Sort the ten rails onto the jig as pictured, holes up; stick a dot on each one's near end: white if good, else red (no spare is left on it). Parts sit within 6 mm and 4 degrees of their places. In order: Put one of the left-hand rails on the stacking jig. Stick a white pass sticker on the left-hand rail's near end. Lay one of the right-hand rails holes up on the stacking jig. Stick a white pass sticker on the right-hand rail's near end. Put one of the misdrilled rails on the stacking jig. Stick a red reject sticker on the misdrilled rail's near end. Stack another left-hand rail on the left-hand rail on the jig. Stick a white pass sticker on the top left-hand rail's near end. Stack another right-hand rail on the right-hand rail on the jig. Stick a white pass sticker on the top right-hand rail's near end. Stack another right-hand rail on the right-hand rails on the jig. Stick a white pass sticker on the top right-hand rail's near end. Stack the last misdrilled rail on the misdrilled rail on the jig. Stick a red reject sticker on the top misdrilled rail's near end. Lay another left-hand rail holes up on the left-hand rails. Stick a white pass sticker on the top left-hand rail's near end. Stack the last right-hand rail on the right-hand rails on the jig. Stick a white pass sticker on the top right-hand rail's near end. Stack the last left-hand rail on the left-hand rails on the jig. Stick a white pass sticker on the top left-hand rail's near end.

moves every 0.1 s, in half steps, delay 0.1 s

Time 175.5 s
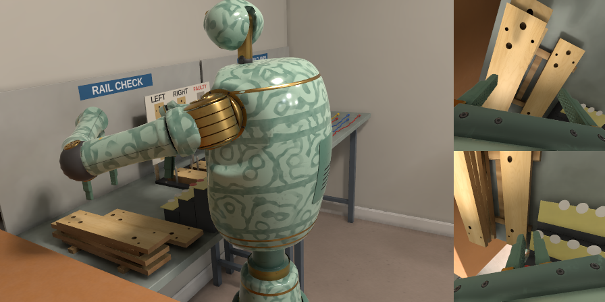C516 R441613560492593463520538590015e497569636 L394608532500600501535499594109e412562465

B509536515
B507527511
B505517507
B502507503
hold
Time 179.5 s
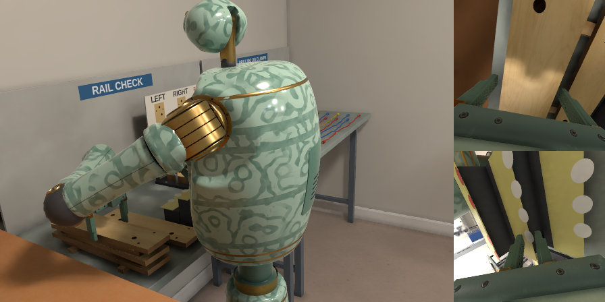C516 R465626586562567461443574536020e498569627 L404632514500600501552499586109e410578441

R504490498
R504488498
R504486498
hold
hold
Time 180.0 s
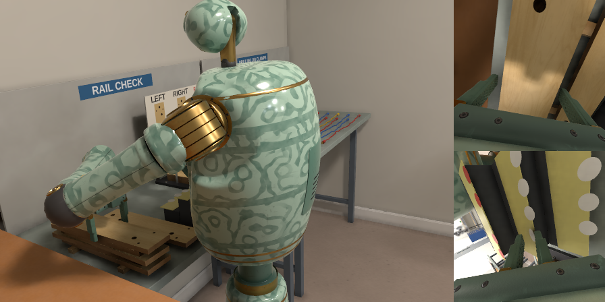C516 R466624586562568461443574537020e499568627 L404632514500600501552499586109e410579441

hold
R502500499500500500480 L502498499500500500460
L502498499500500500460
L500500500500500500460
R500498500 L500500500500500500490
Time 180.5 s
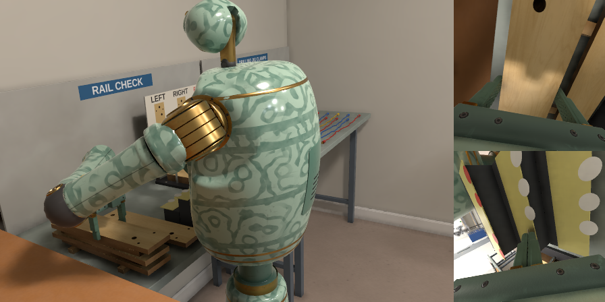C516 R466624586562567461443574537000e499568627 L404632514500600501552499586090e410579441

L500500500500500500490
L500500500500500500490
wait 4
R498486501505500509500 L500488500
R496474502511500517500 L500476500
R496468502512504519500 L502464499
R495470503512510519500 L502460499
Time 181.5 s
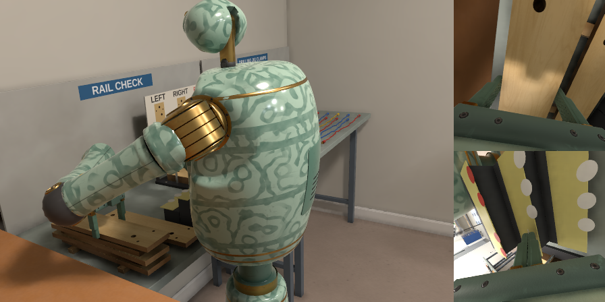C516 R465621586558573463439569539000e501565629 L404630514500600501552499586090e409577441

R487476505510522515500 L500454500
R479484506507536510500 L500450500
R473486509508548507500 L501444502
R471484513508554507500 L502442504
R469484514509556509500 L502448508500498500500e492470511
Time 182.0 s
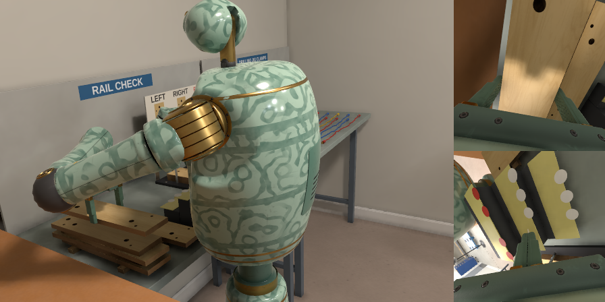C516 R461615588538583459445556561000e509560631 L404617514500600501552499586090e406569441

R467484514511556508500 L499458516500496500500e494476519
R468484516512556505500 L498468528500492500500
R468488516513556503500 L497478535500490500500
R467492514515554504500 L496488545501488502500
R468498512517554503500 L497494551501486502500
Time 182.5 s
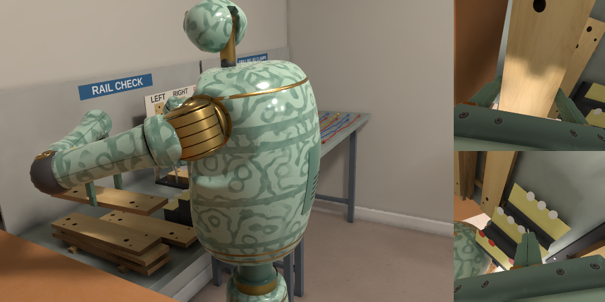C516 R452612592510589455483546587000e516555633 L404607520500600500547500588090e404561448

R467506510521554501500 L496496554501486502500
R466512508523552497500 L497498551501486502500
R469514505522548495500 L497498544502488499500
R473514505520542495500 L497496538502490499500
R481510503515534495500 L497496530501492502500
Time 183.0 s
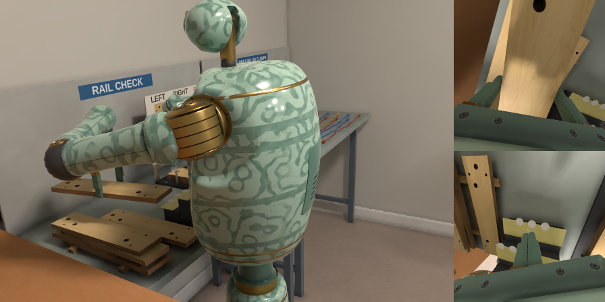C516 R442614595493596474528527592000e515556633 L403607534500600500535500594090e406559461

R488506504512524496500 L499498521501494502500
R494504501508512498500 L501498511
hold
R501498497
hold
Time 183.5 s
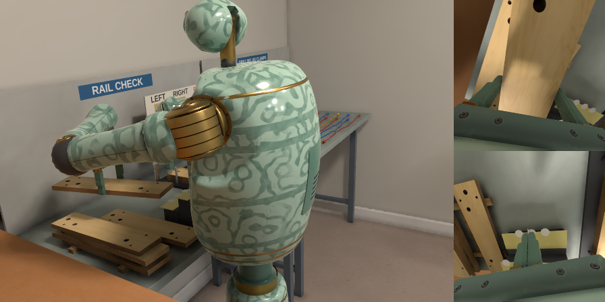C516 R439616595492599485546517587000e510557632 L402607539500600501530499595090e407559466

hold
hold
B500499500
B499496499
L502496499 B498493498
B497489496
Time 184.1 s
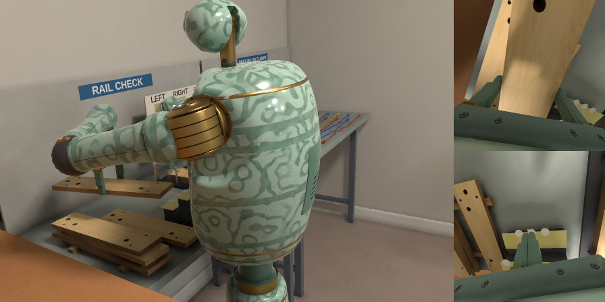C516 R439616596492599485546517587000e511557633 L403607539500600501531499595090e408559466

B496485495
B495481494
B495477494
B494473492
B493471491
